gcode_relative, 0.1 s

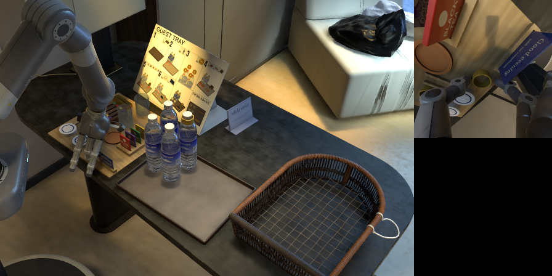R 329 320 793, -20 7 -98, -35 -94 1, 51, tips 0 -38 176, 30 125 157, 0 36 178, -30 122 159. Base. Camera 486 -960 1934, 15 74 -66, 98 -18 2

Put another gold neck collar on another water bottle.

G91 G1 X0.0 Y0.0 Z0.0 A0.0 B0.0 C0.0 S42.1
M100 (middle) 0.0 -1.0 0.0
